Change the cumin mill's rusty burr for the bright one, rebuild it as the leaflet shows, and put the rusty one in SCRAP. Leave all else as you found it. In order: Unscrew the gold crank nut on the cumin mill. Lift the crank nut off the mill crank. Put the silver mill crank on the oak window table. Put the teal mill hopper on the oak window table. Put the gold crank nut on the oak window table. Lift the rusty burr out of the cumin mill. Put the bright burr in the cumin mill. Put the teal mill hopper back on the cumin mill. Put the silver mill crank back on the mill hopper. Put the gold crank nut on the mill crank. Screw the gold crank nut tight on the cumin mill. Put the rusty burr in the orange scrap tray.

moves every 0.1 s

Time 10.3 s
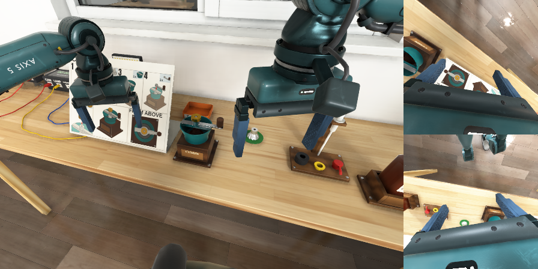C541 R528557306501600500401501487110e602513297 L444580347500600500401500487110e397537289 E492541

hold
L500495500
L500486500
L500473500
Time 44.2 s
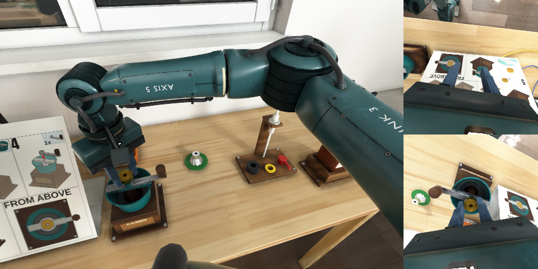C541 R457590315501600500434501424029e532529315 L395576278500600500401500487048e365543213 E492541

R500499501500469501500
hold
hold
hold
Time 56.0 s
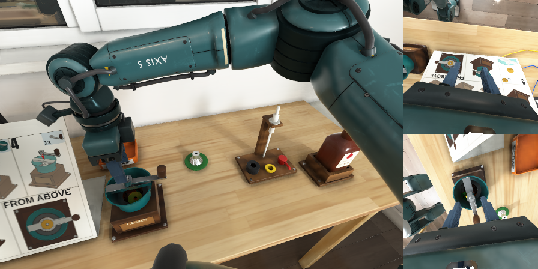C541 R456584315500600500475500597046e531516311 L395576278500600500401500487048e365543213 E492541

R500519500
R500520500
R500518500
R500514499
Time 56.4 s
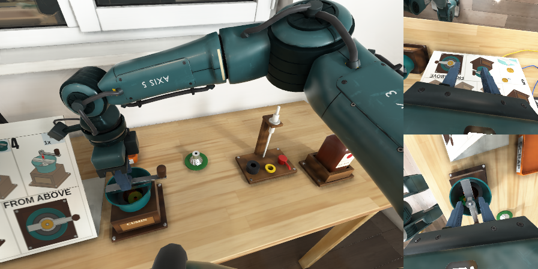C541 R456592315500600500475500597036e530520312 L395576278500600500401500487048e365543213 E492541

R500508500
hold
hold
R500500500500500499464
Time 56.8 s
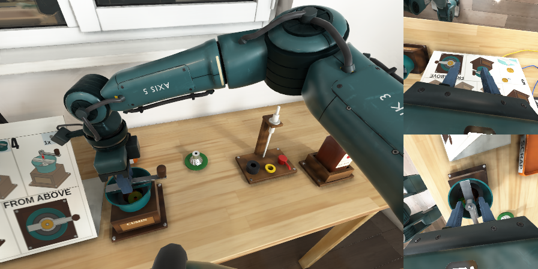C541 R456594315500600500475500597036e530521312 L395576278500600500401500487048e365543213 E492541

hold
R500500500500500500500
hold
hold
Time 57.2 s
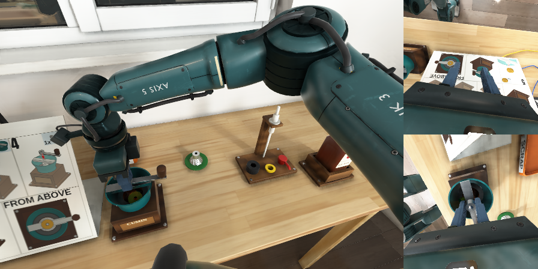C541 R456594315500600500475500597021e529521312 L395576278500600500401500487048e365543213 E492541

hold
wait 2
R501491500
R501481500e502487497
R501477500
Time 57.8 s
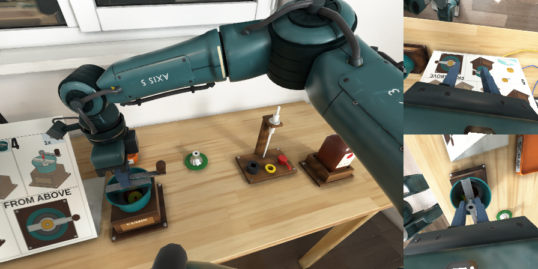C541 R456589315500600500475500597021e530518312 L395576278500600500401500487048e365543213 E492541

R502478499
R509480495
R520482491
R532488486
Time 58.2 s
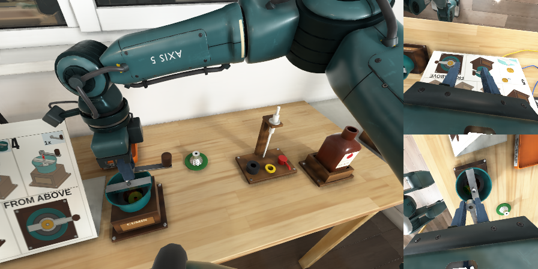C541 R461582313500600500475500597021e536513311 L395577278500600500401500487048e365543213 E492541

R541497482
R544510481
R543523482
R538533484
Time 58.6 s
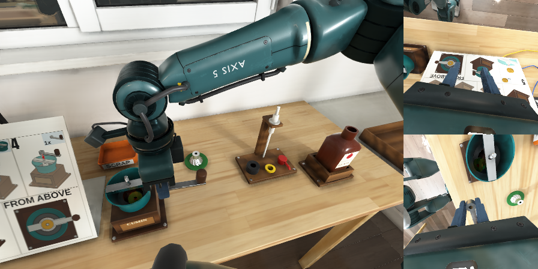C541 R481587304500600500475500597021e552510313 L395577278500600500401500487048e365543213 E492541

R534539486e520509504
R529544489
R525546490
R522547492
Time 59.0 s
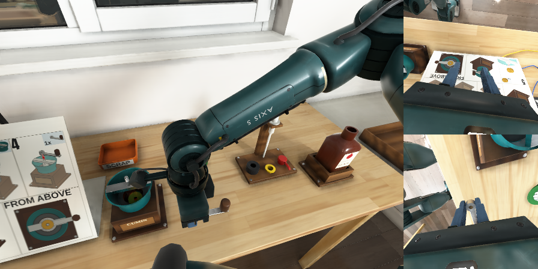C541 R494607299500600500475500597021e559517316 L395577278500600500401500487048e365543213 E492541

R519546494
R512539496
R506530498
R502520499e493510502
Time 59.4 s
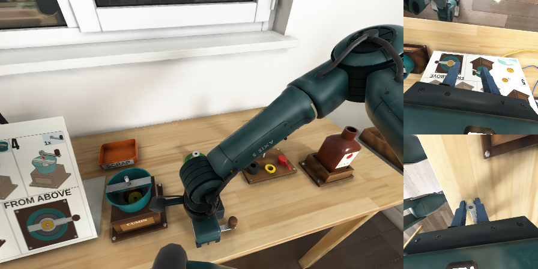C541 R498622298500600500474500597021e559527318 L395577278500600500401500487048e365543213 E492541

R500513500
R500506500
hold
R500501500
hold
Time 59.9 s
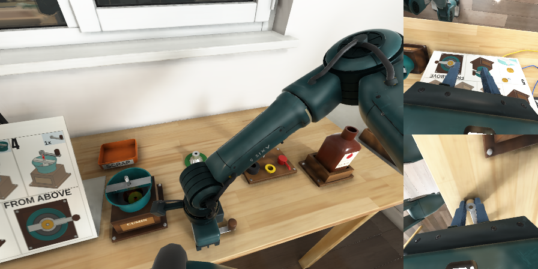C541 R498626298500600500475500597021e557528318 L395577278500600500401500487048e365543213 E492541

R500501500500501500515
hold
R500500500
hold
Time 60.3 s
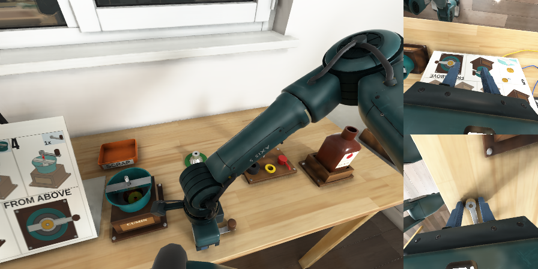C541 R498626298501600500475500597036e557528318 L395577278500600500401500487048e365543213 E492541

R500498500
R500491500
R499482500500500500508
R498470501
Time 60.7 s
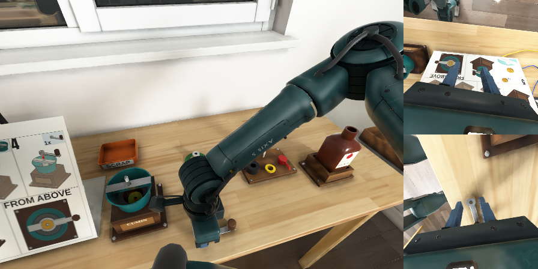C541 R498620298500600500475500597043e558526318 L395577278500600500401500487048e365543213 E492541

R496460502
R491454503500499500500
R486452504e502475492
R480455507e495477492
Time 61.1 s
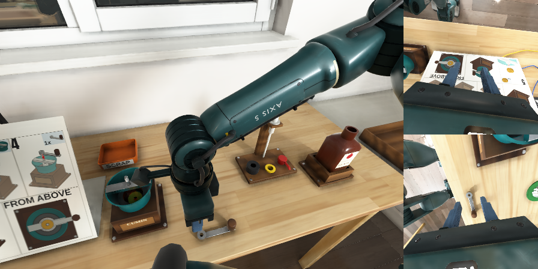C541 R493599299500600501475499597044e561515315 L395577278500600500401500487048e365543213 E492541

R474459510e487482494
R467465514e479488496
R461472516
R456480518
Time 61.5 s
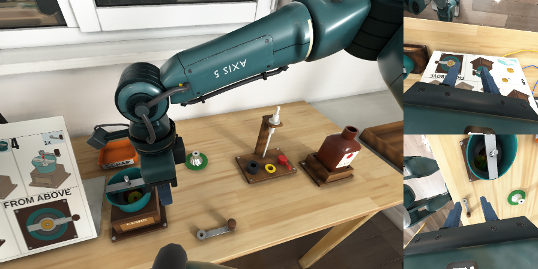C541 R480586305500600500475500597044e552509313 L395576278500600500401500487048e365543213 E492541

R455487519500500501500
R456495519
R460502518
R471506513
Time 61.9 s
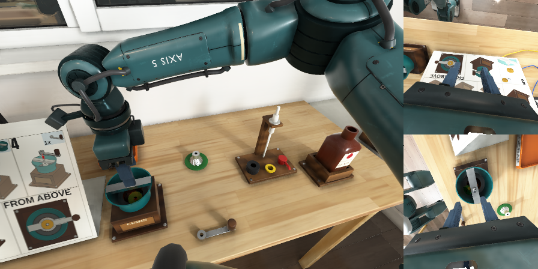C541 R460583313500600499475501597044e536513312 L395576278500600500401500487048e365543213 E492541

R482507509
R492505505
hold
hold
R500500500
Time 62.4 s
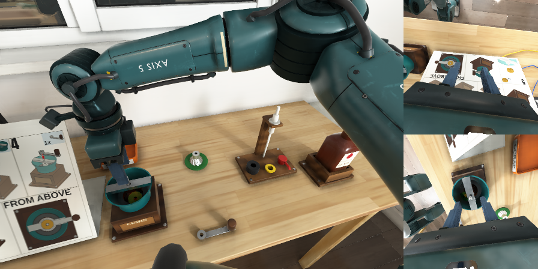C541 R456585315500600500475500597044e531516311 L395576278500600500401500487048e365543213 E492541

R500501500500500500490
R500507500
R500515500
R500520500500499500500
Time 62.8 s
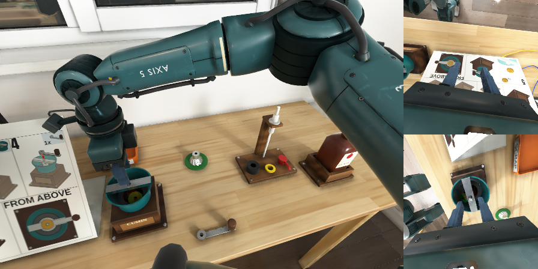C541 R456587315500600500475500597034e530517312 L395576278500600500401500487048e365543213 E492541

R500522500
R500520499
R500516500
R500509500
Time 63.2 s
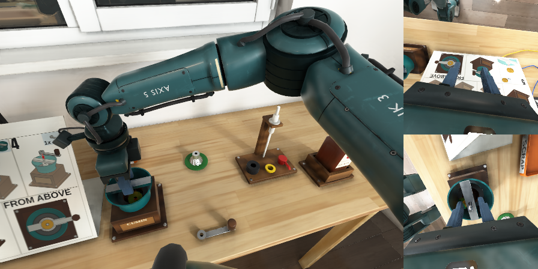C541 R456597315500600500474500597034e529521313 L395576278500600500401500487048e365543213 E492541

hold
hold
R500499500500500500466
hold
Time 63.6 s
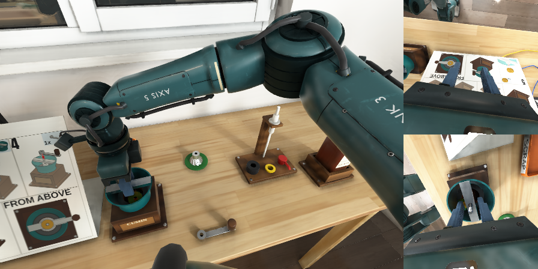C541 R456597315500600500474500597028e529522313 L395576278500600500401500487048e365543213 E492541

hold
hold
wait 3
R500498500
R500497500
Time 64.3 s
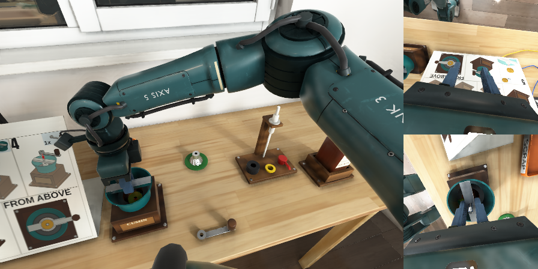C541 R456597315500600500474500597020e529522313 L395576278500600500401500487048e365543213 E492541

R500496500
R500496500
R500496500
R500496500
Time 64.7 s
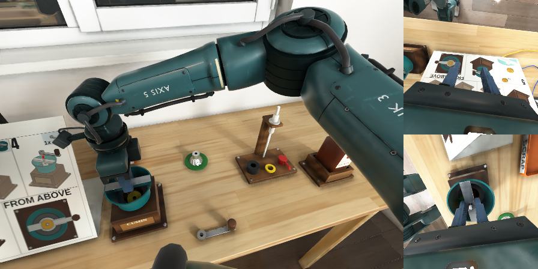C541 R456596315500600500474500597020e530521313 L395576278500600500401500487048e365543213 E492541

hold
hold
hold
R499499501
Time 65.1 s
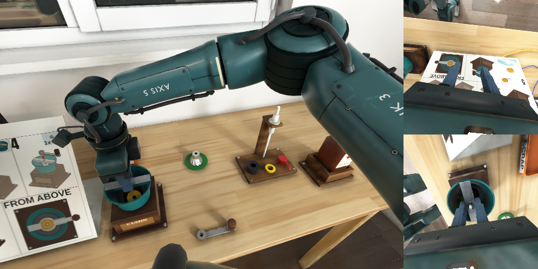C541 R456595314500600500474500597020e530521312 L395576278500600500401500487048e365543213 E492541

R499497501
R499496501e499494498
R499496501500500500500
R499496501499500499500
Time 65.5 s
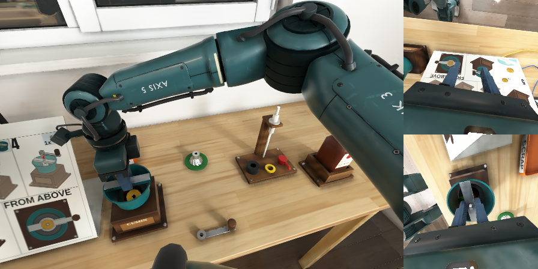C541 R456594315501600499474501597020e529520312 L395577278500600500401500487048e365543213 E492541

R499497501497500498500
R500498501497500498500
R500498500497500498500
R500498500497500498500
